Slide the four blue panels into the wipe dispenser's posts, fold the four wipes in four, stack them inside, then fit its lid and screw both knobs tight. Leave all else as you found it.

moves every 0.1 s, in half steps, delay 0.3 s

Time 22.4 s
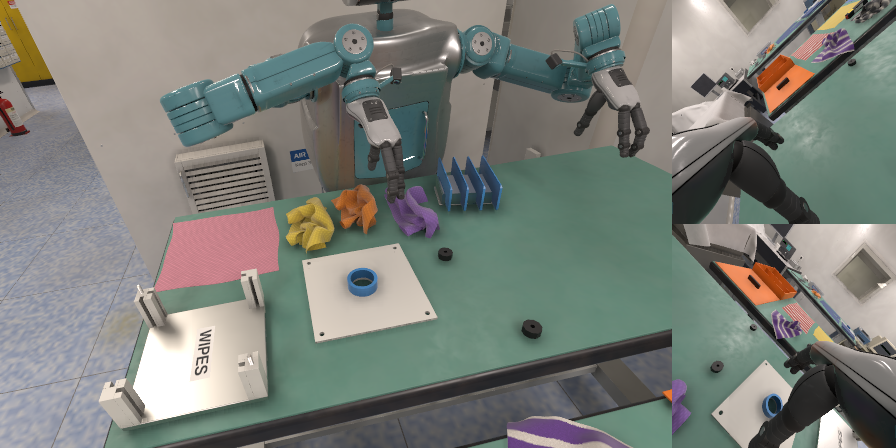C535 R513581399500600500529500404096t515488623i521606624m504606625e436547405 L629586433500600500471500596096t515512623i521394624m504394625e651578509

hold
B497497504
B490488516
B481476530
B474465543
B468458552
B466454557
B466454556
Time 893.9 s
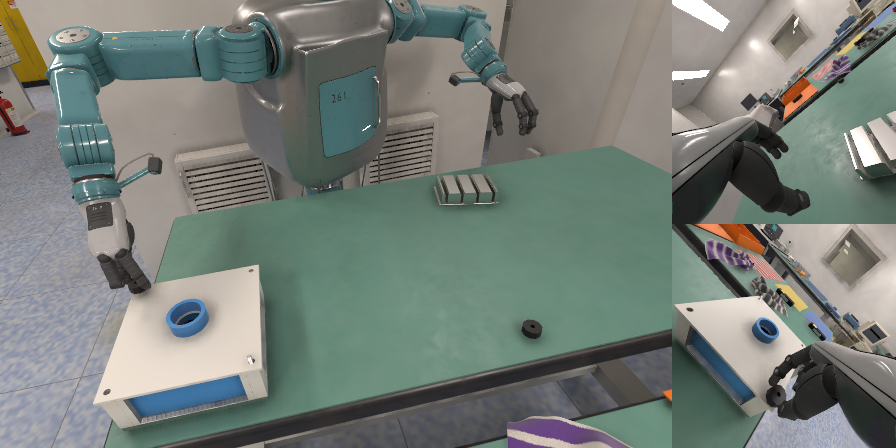C535 R409599361500600500529500404001t500535624i530558625m507545575e372529446 L599593472514594469463534586061t515491625i521415625m504415625e597548579

Rt511504498i493497498
Rt512505498i493496498
Rt512506498i493495498
Rt511507498i494494498
Rt510509498
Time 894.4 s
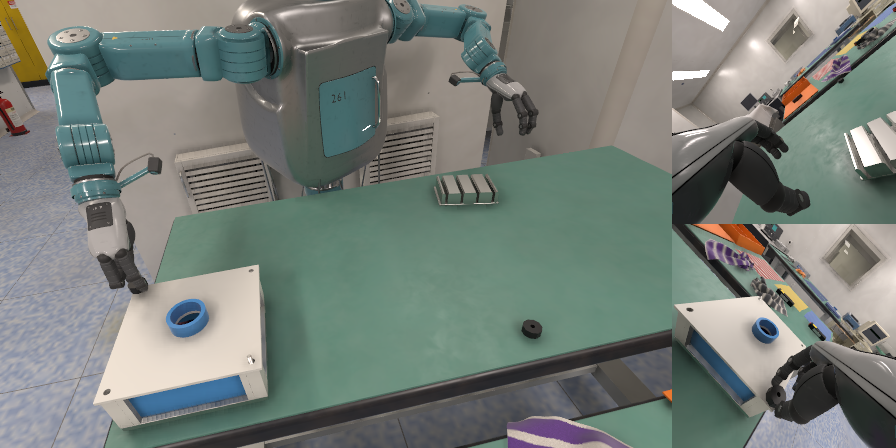C535 R409599361500600499529500404007t504531624i525562626m507545575e372529446 L599593472514594469463534586061t515491625i521415625m504415625e597548579

Rt505499500i497502500
Rt503496500i498505500
Rt502495500i499506500
Rt496496500i503504500
Rt489500500i511500500
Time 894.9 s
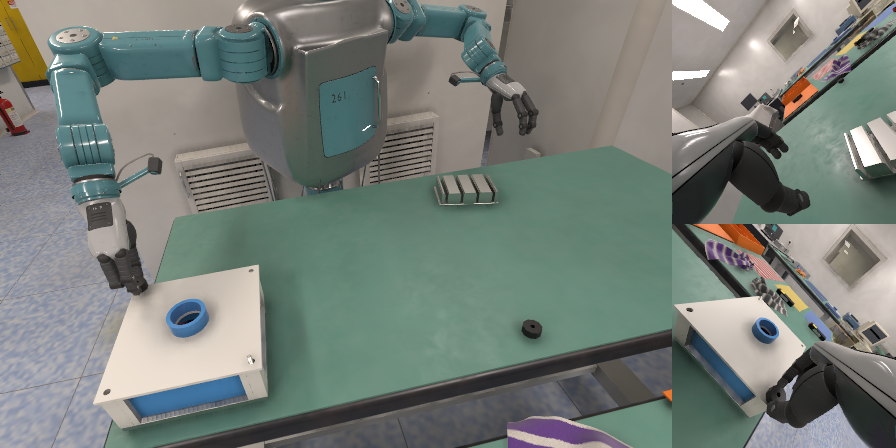C535 R409599361500600499529499404012t515527624i516565626m507545575e372529446 L599593472514594469463534586061t515491625i521415625m504415625e597548579

Rt483506500i516495500
Rt484509500i515492500
Rt492509499i508491499
Rt501510499i499490499
Rt507510499i494490498
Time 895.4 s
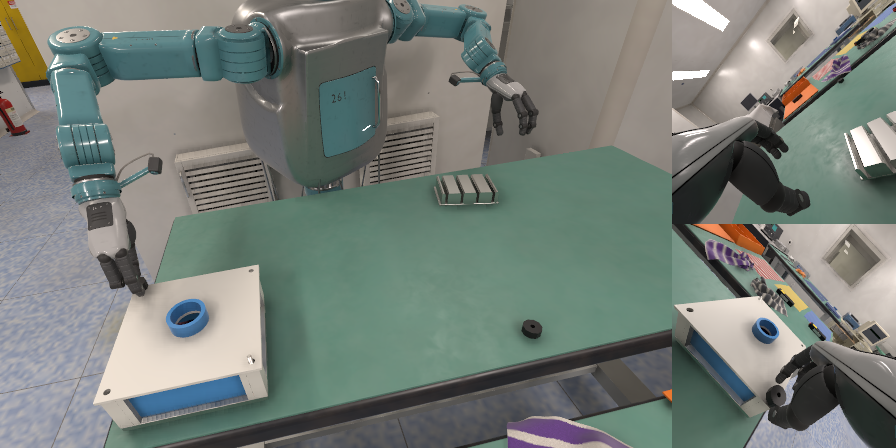C535 R409599361500600499529500404017t506524624i525569626m507544575e372529446 L599593472514594469463534586061t515491625i521415625m504415625e597548579

Rt509506500i494492499
Ri496495499
Rt508505500i496496499
Rt508505499i496496498
Rt509505499i495496498
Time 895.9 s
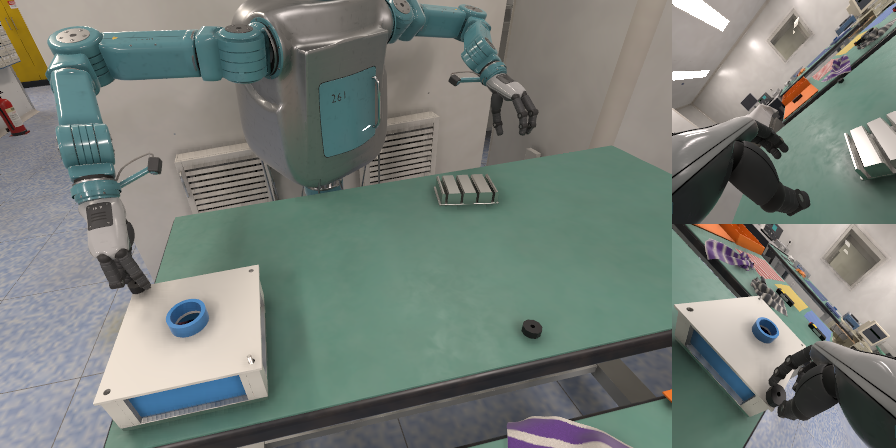C535 R409599361500600500529500404002t500534624i530558625m507544575e372529446 L599593472514594469463534586061t515491625i521415625m504415625e597548579

Rt510505499i495496498
Ri495496498
Rt509506498i495495497
Rt509507498i496495498
Rt503499499i498503500
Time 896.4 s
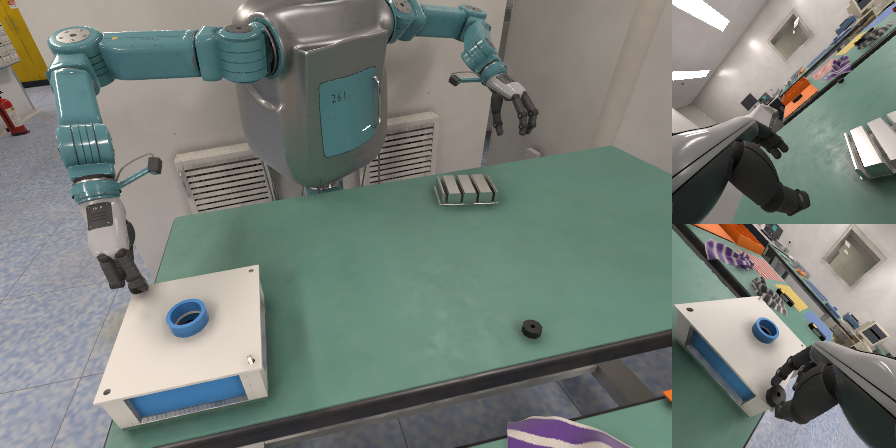C535 R409599361500600499529500404007t503531624i526561626m507545575e372529446 L599593472514594469463534586061t515491625i521415625m504415625e597548579

Rt501497500i500504500
Rt499495500i501506500
R500500500t498497500i502504500
Rt495500500i506501500
Rt491504500i508496500
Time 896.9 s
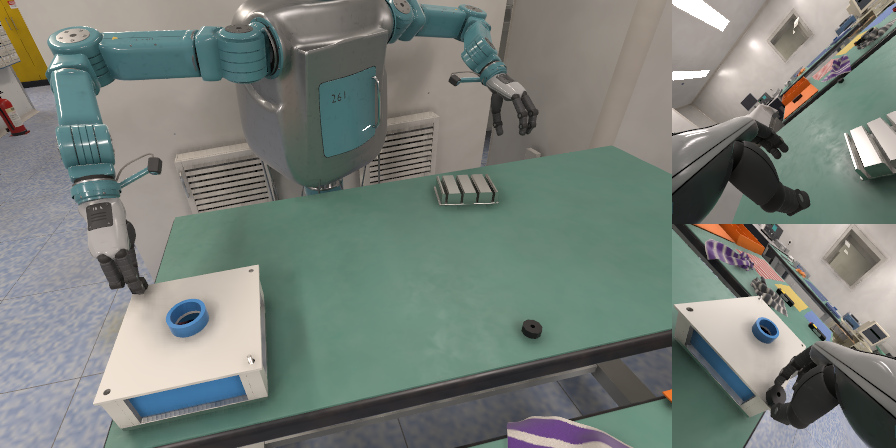C535 R409599361500600499529500404012t508527624i522565626m507544575e372529446 L599593472514594469463534586061t515491625i521415625m504415625e597548579

Rt490507500i509494500
Rt494507500i506493500
Rt500508499i500493499
Rt506509499i495491498
Rt508509499i493490498
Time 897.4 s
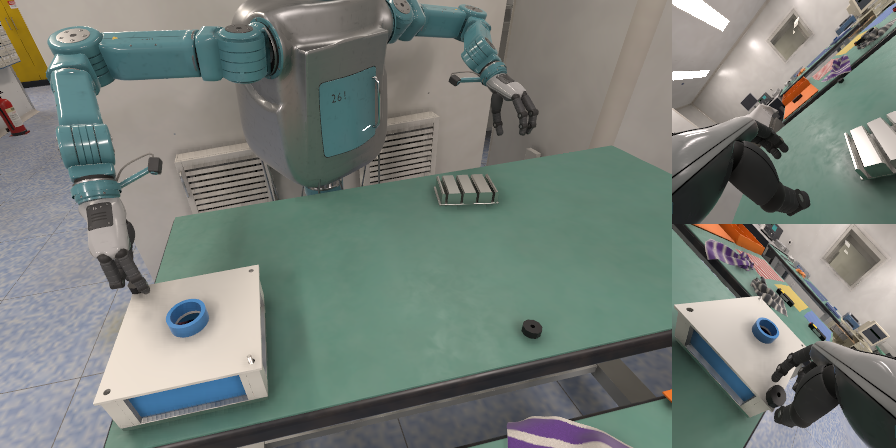C535 R409599361500600499529500404012t499528624i530566626m507544575e372529446 L599593472514594469463534586061t515491625i521415625m504415625e597548579

Rt509505500i496494499
hold
hold
Rt507505500i497495498
Rt507505500i496496498
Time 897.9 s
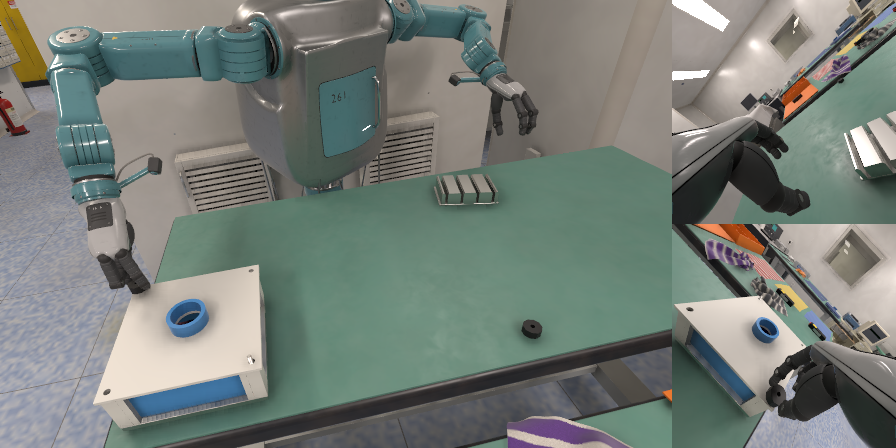C535 R409599361500600499529500404001t500535623i529558626m507545575e372529446 L599593472514594469463534586061t515491625i521415625m504415625e597548579

hold
hold
Rt507505499
hold
Rt505506499i498495498
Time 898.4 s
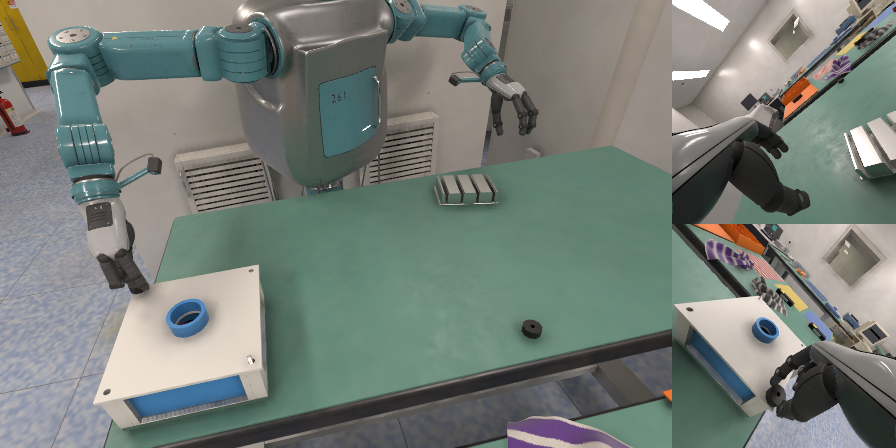C535 R409599361500600499529500404004t501533624i528560625m507545575e372529446 L599593472514594469463534586061t515491625i521415625m504415625e597548579

Rt501501500i501500500
Rt497497500i503505500
Rt498496500i503505500
Rt502494500i498507500
Rt509493500i492507500
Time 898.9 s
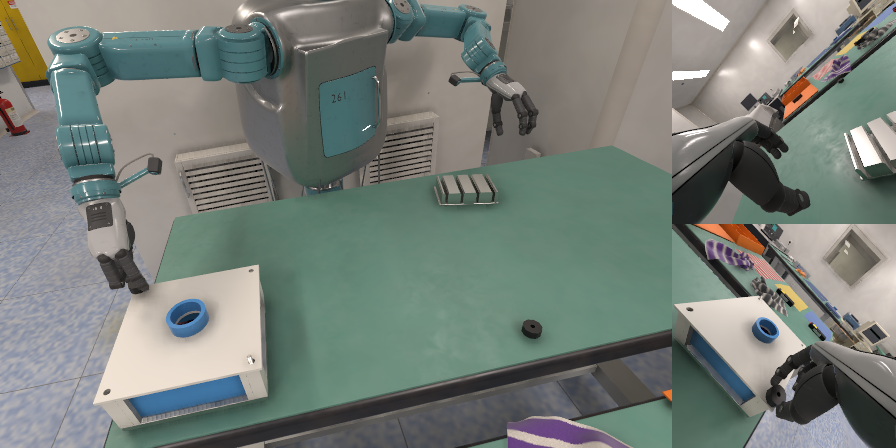C535 R409599361500600499529500404005t501532624i528560625m507544575e372529446 L599593472514594469463534586061t515491625i521415625m504415625e597548579

Rt513494500i487506500
Rt499500500i501500500
Rt500500501i499500500
Rt506499501i496501500m500499500
hold
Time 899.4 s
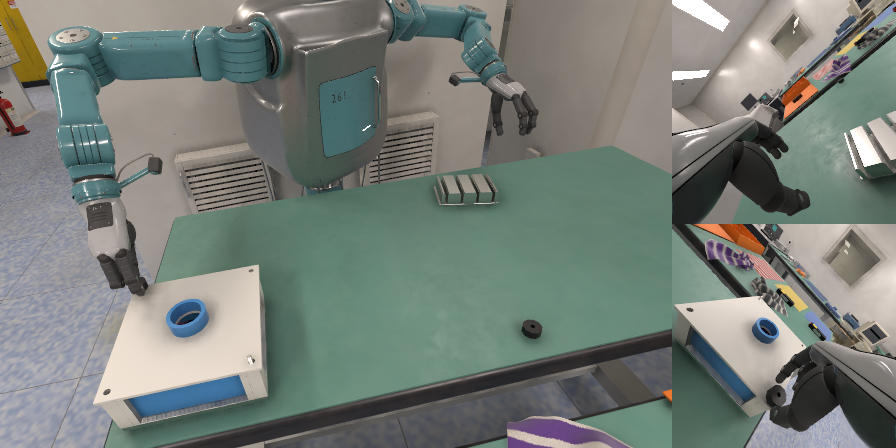C535 R409599361500600499529500404018t510524624i520570626m507544575e372529446 L599593472514594469463534586061t515491625i521415625m504415625e597548579

Rt507507500i494500500
Rt502507500i497496500
hold
Rt500500499i499494500
Ri500494500
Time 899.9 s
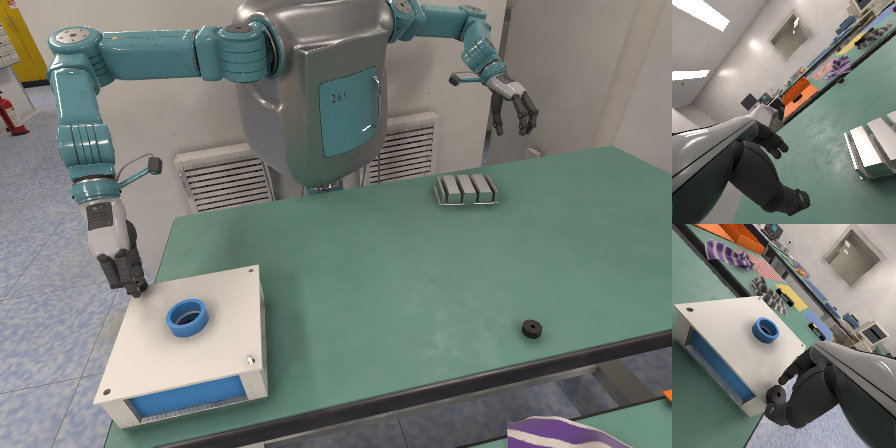C535 R409599361500600499529500404016t515526625i516571626m507544575e372529446 L599593472514594469463534586061t515491625i521415625m504415625e597548579

Rt500505499i500497499
Rt501511498i501494498m500500498
Rt501510499i501497499m500500497
Rt501508499
Rm500500497
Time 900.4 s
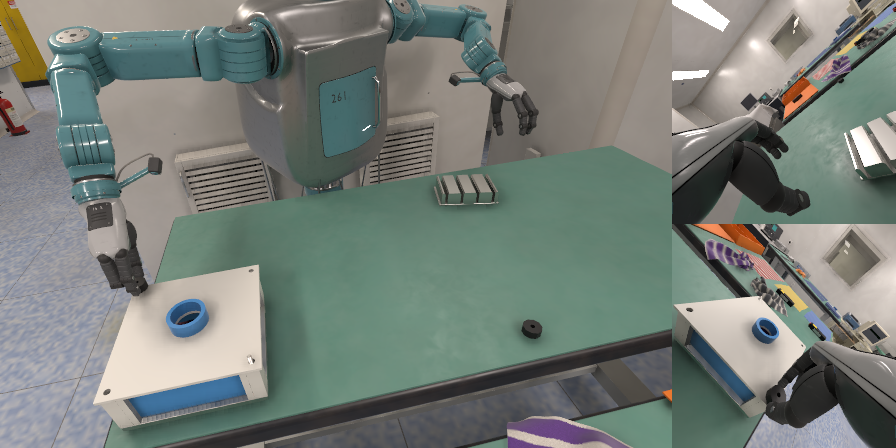C535 R409599361500600499529500404013t515526625i515566626m507544574e372529446 L599593472514594469463534586061t515491625i521415625m504415625e597548579

Rm500500497
Ri500495498m500500497
Rt501508498i501494498m500500497
Rm500500497
Rt500507498i500496499
Ri500495499
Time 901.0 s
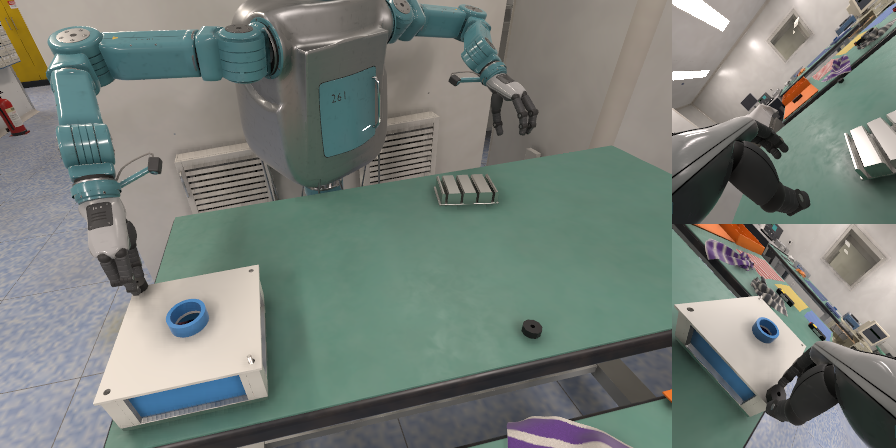C535 R409599361500600500529500404012t515528625i515566625m507544569e372529446 L599593472514594469463534586061t515491625i521415625m504415625e597548579

Rt500509498
Rt501510498i501494499
Ri501493499m500501498
Ri501492498
Rm500501498
Rm500500498
Rt501508498i501495499
Rt501506499i500497500m500500501
Rm500500503
Rt501507498i500496499
Rt501506499i501494499m500500501
Rt500498500i500503500
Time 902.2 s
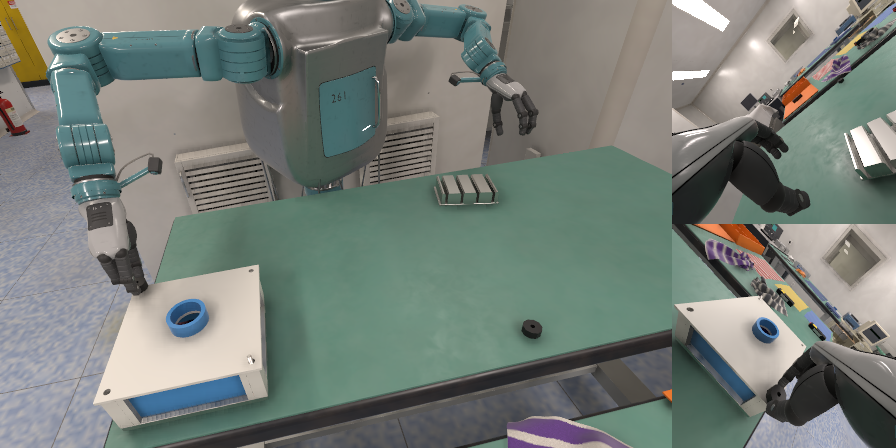C535 R409599361500600500529500404013t515528625i515566625m507545563e372529446 L599593472514594469463534586061t515491625i521415625m504415625e597548579

Rt499495500i501505500m500500501
Rt494497500i505504500m500500502
Rt488501500i511500500
Rt484506500i515494500m500500502
Rt487508500i513492500
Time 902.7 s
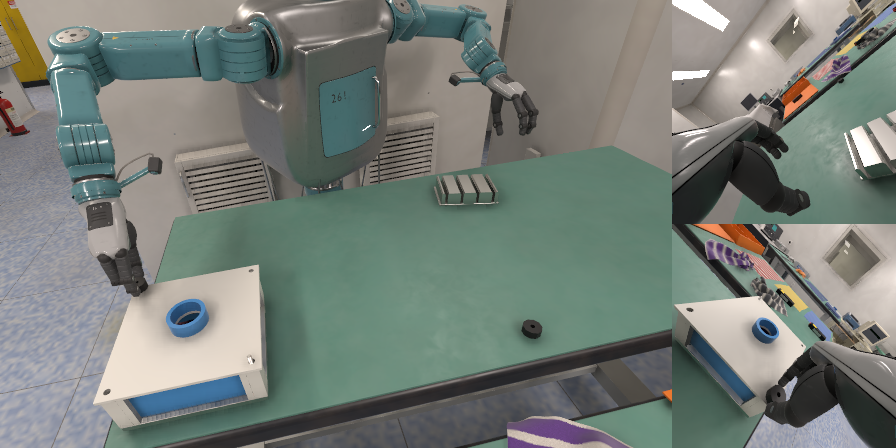C535 R409599361500600499529500404017t514524625i516569626m507545566e372529446 L599593472514594469463534586061t515491625i521415625m504415625e597548579

Rt495509499i506492499m500500502
Rt503510500i498491499
Rt508511500i494490498
Rt509506500
Ri496496499m500500501
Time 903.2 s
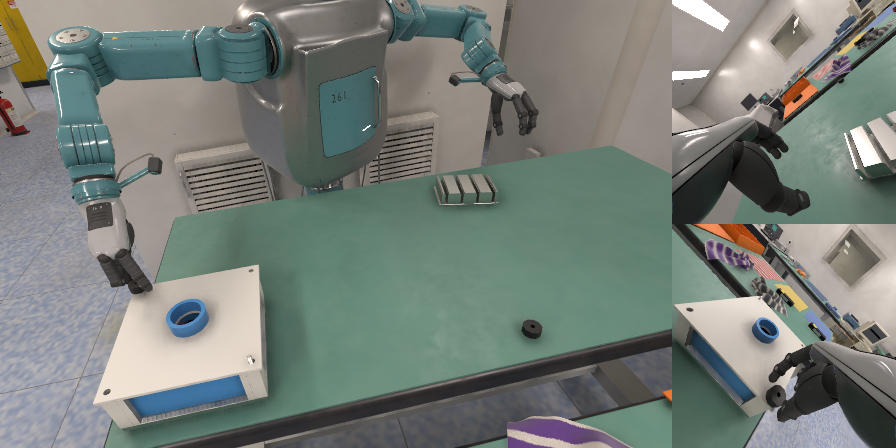C535 R409599361500600499529500404006t498532625i532562625m507544569e372529446 L599593472514594469463534586061t515491625i521415625m504415625e597548579

Rt509504499i495496498
Rt510504499i494497498
Rt511504499i494497498
Rt512505499i493496498
Rt512506498i493495498
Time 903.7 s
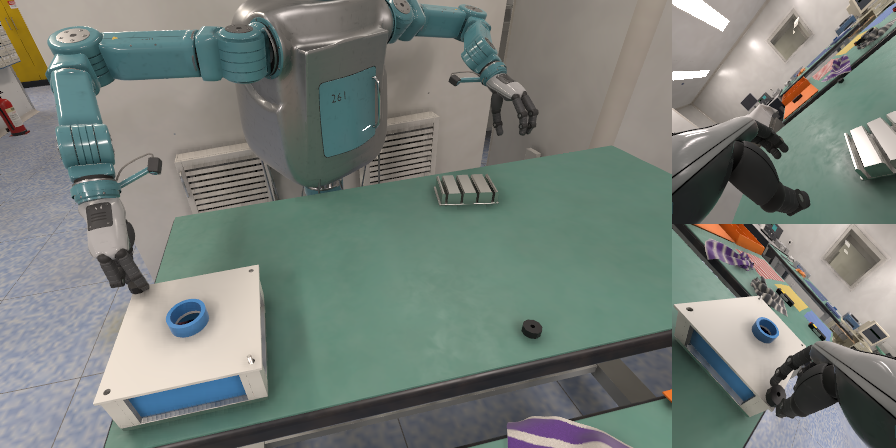C535 R409599361500600499529500404004t502533625i527560625m507544570e372529446 L599593472514594469463534586061t515491625i521415625m504415625e597548579

Rt511508498i493494498
Rt510509497
Rt506500500i497502500
Rt504497500i499505500
Rt502495500i499506500
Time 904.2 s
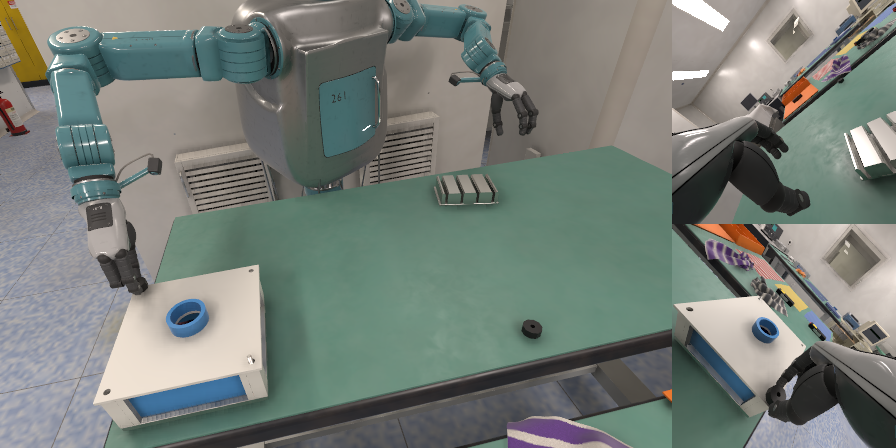C535 R409599361500600499529500404012t512528625i517565626m507544570e372529446 L599593472514594469463534586061t515491625i521415625m504415625e597548579

Rt498496500i502504500
Rt490499500i509501500
Rt484504500i515496500
Rt483508499i515492500
Rt490509499i509492500
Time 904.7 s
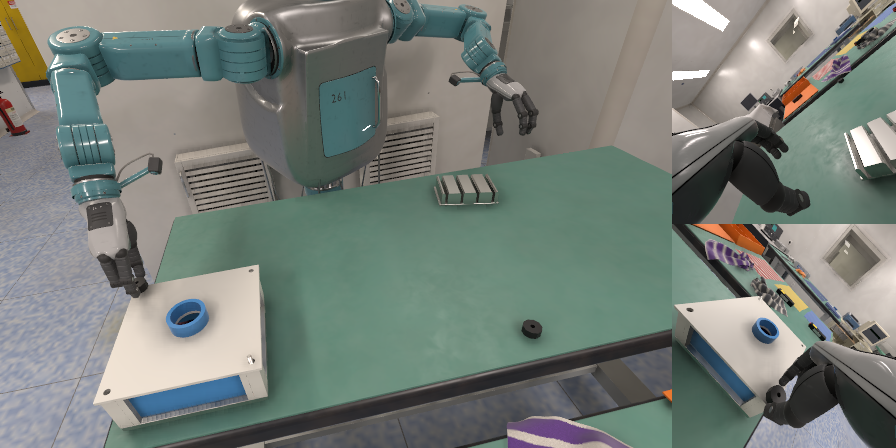C535 R409599361500600499529500404019t515523625i516571626m507545571e372529446 L599593472514594469463534586061t515491625i521415625m504415625e597548579

Rt499510500i501491499
Rt506511500i495490498
Rt508510500i494490498
Rt509506500i496495499
Rt509505500i496496499
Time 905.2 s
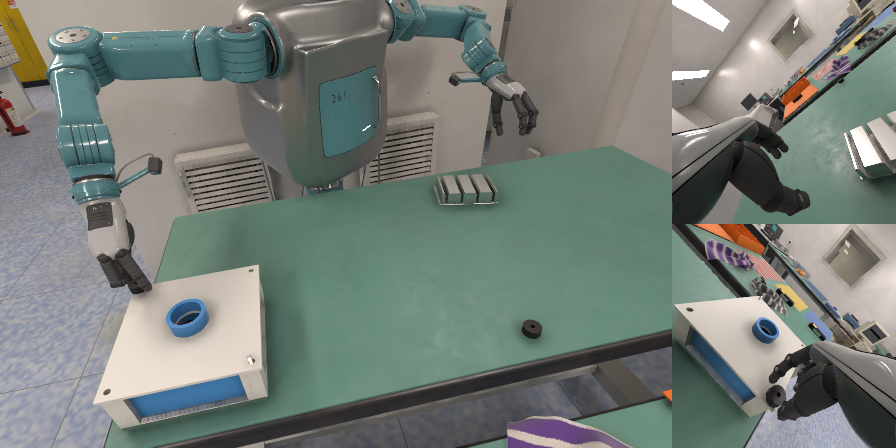C535 R409599361500600499529500404004t498533625i531560625m507545571e372529446 L599593472514594469463534586061t515491625i521415625m504415625e597548579

Rt510504499i495496498
Rt511505499i494496498
Rt512506498i493496497
Rt512507498i493495498
Rt511508498i493494498
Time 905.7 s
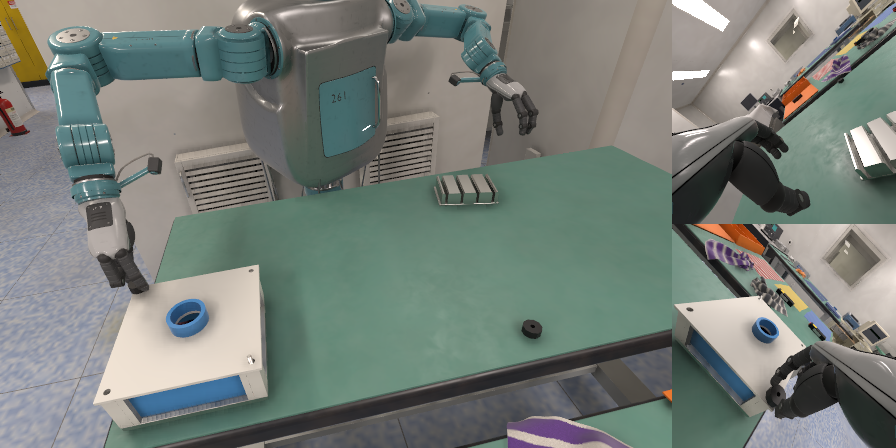C535 R409599361500600499529500404006t503531625i527561626m507545571e372529446 L599593472514594469463534586061t515491625i521415625m504415625e597548579

Rt510509498i494493498
hold
Rt504498499i498503500
Rt502495499i499506500
Rt501495500i500506500
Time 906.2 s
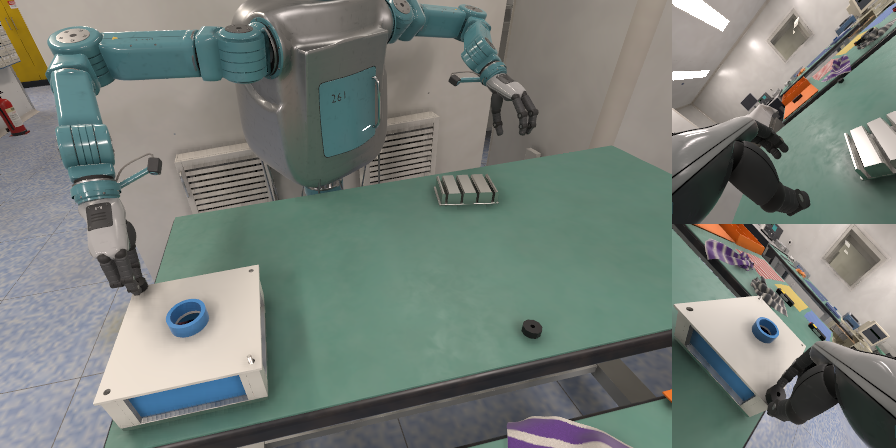C535 R408599361500600499529500404011t514528625i516565626m507544571e372529446 L599593472514594469463534586061t515491625i521415625m504415625e597548579

Rt494497500i506503500
Rt486502500i513498500
Rt482507500i516493500
Rt487509500i512492500
Rt496510499i504491499
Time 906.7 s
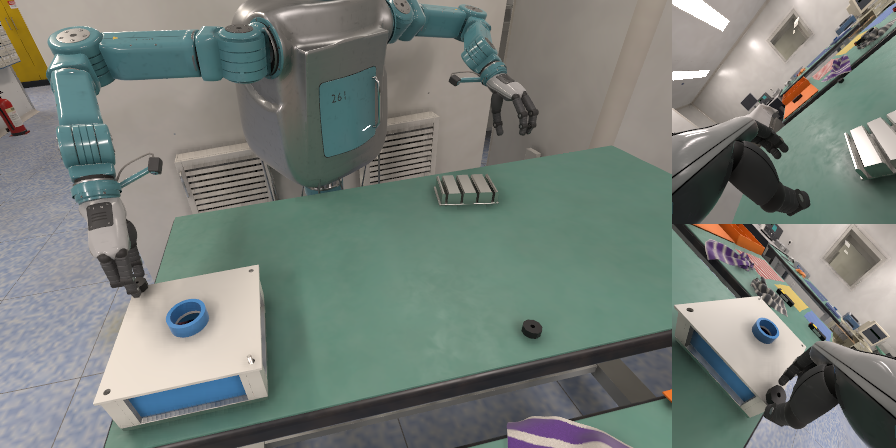C535 R409599361500600499529500404019t513523625i518570626m507545571e372529446 L599593472514594469463534586061t515491625i521415625m504415625e597548579

Rt504511500i497491499
Rt508511500i494490498
Rt508506500i495494498
Rt508505500
Rt509504499i496496498
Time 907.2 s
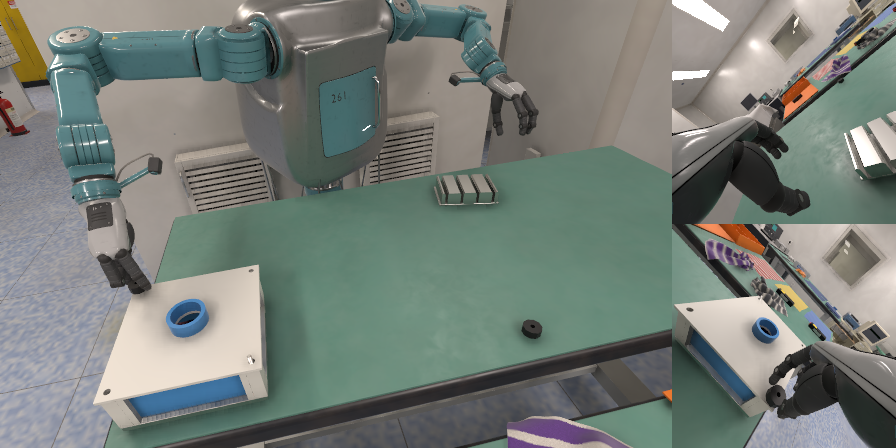C535 R409599361500600499529500404002t499534625i530559625m507545571e372529446 L599593472514594469463534586061t515491625i521415625m504415625e597548579

Rt510504499i494496498
Rt511504498i493497498
Rt512505498i493496498
Rt512507498i493495498
Rt512508498i494493498
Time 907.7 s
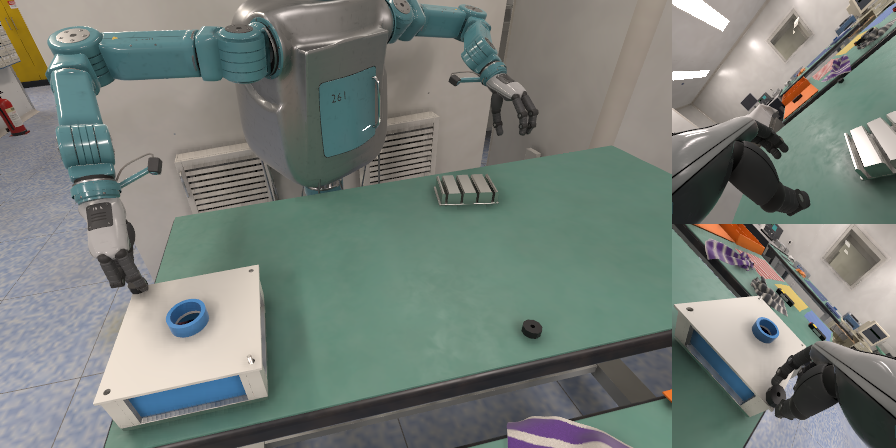C535 R409599361500600499529500404006t503531625i525561625m507545571e372529446 L599593472514594469463534586061t515491625i521415625m504415625e597548579

Rt510509498i496493498
R500500500t505499500i497502500
Rt503496500i499505500
Rt501496500i499506500
Rt496497500i503504500
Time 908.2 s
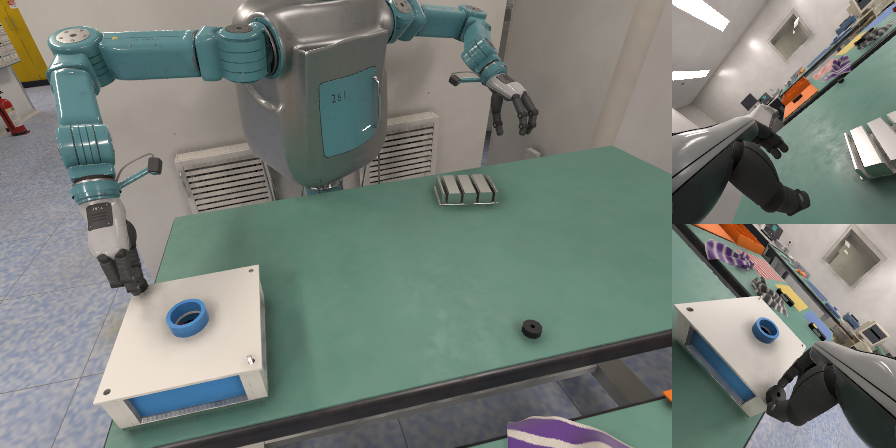C535 R409599361500600499529500404012t515528625i515565626m507545571e372529446 L599593472514594469463534586061t515491625i521415625m504415625e597548579

Rt489500500i511500500
Rt484505500i516495500
Rt484508499i515492500
Rt492509500i507491500
Rt501510500i500491499
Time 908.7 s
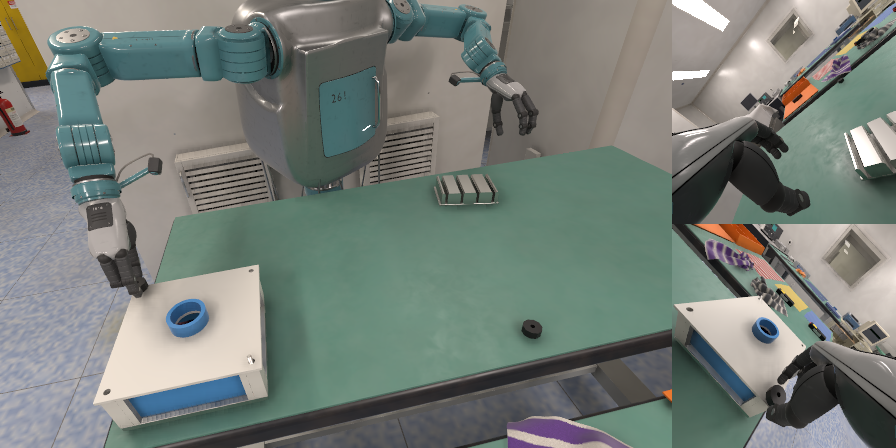C535 R409599361500600499529500404018t509524625i522570626m507545571e372529446 L599593472514594469463534586061t515491625i521415625m504415625e597548579

Rt507511500i494490498
Rt509507500
Ri496495499
Rt509505500i496496499
Rt510505499i495496498
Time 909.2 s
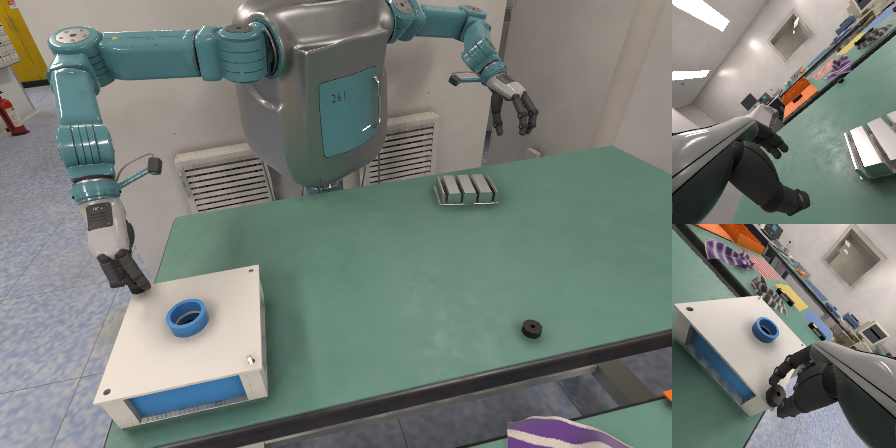C535 R408599361500600500529500404002t500534625i529558625m507545571e372529446 L599593472514594469463534586061t515491625i521415625m504415625e597548579

Rt511505499i494497498
Rt512505498i493496497
Rt512506498i493495498
Rt511508498i493494498
Rt510509498
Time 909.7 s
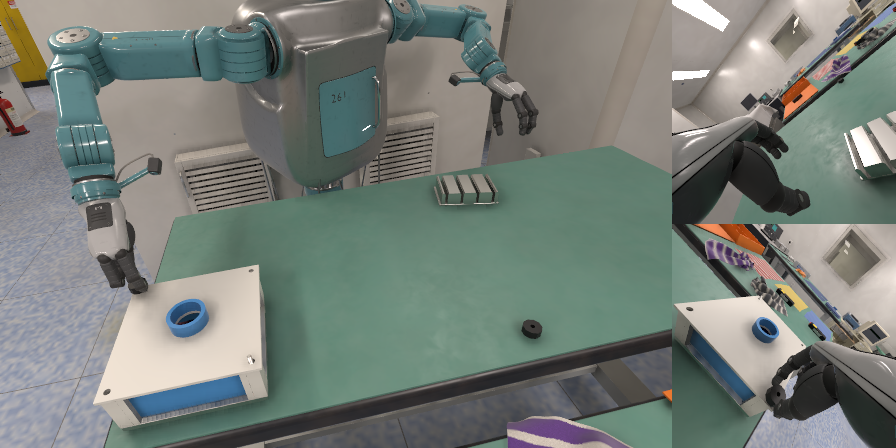C535 R408599361500600499529500404007t505531625i525562626m507545571e372529446 L599593472514594469463534586061t515491625i521415625m504415625e597548579

Rt506500500i496502500
Rt504497499i498504500
Rt502495499i498506500
Rt499496500i501505500
Rt491499500i507502500
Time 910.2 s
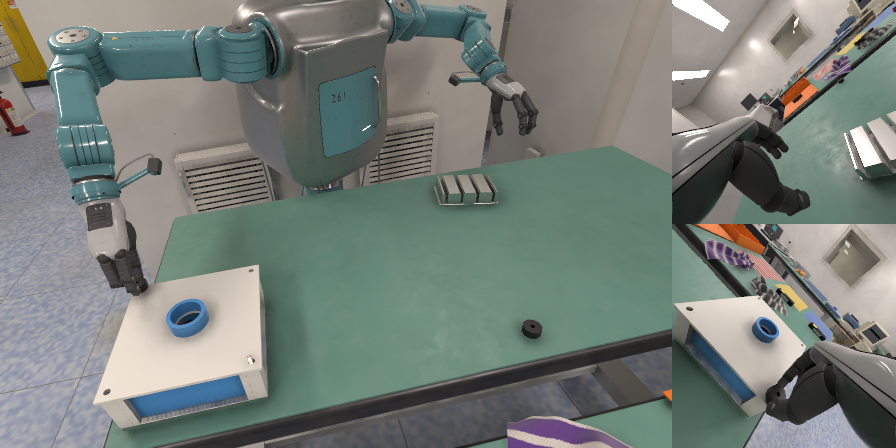C535 R408599361500600499529500404013t515527625i515566626m507545571e372529446 L599593472514594469463534586061t515491625i521415625m504415625e597548579

Rt485503500i514497500
Rt483508500i516492500
Rt489509500i511491500
Rt498510500i503491499
Rt505511499i496490498
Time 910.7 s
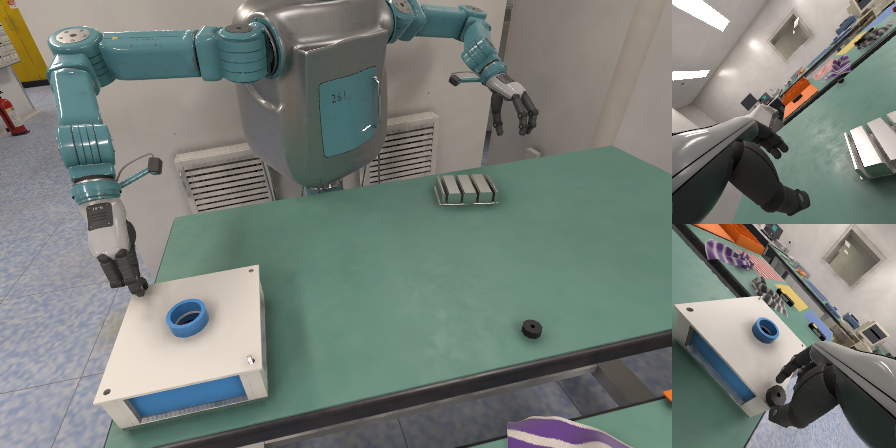C535 R409599361500600499529500404017t505525625i525569626m507545571e372529446 L599593472514594469463534586061t515491625i521415625m504415625e597548579

Rt508510500i494490498
Rt508506500i495494499
Rt508505500i495496499
Rt509504499i495496498
Rt510504499i494497498
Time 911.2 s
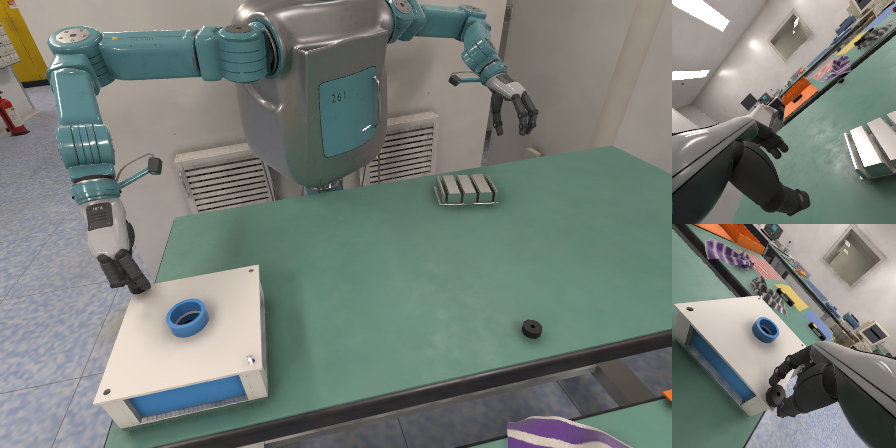C535 R409599361500600499529500404002t500534625i530558625m507545571e372529446 L599593472514594469463534586061t515491625i521415625m504415625e597548579

Rt512505498i494496497
Rt513506498i493496498
Rt512507498i493495498
Rt511509498i494493498
Rt509510498
